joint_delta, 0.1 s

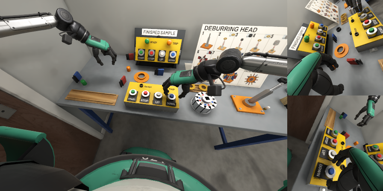R joints 106 60 -109 124 98 -43 -15, 396 -82 100, 0 -1 -100, 27 96 -1, 46, tips 15 16 124, 23 77 125, 6 77 125, -9 40 66, -21 39 60. L joints 116 61 -118 84 132 -59 -61, 538 283 134, -1 1 -100, -37 93 1, 46, tips 15 -16 124, 24 -77 126, 6 -77 126, -10 -40 66, -21 -39 60. Torso joints 260. Base. Head 9 49. Camera 121 12 462, 56 10 -82, 15 -99 -2

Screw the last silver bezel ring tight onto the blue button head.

R497499498499496503501499t500500500i500500500m500500500r500500500l500500500 L500500500500500500500499t501500500i500500500m500501500r500500500l501500500 B500500500 E500500
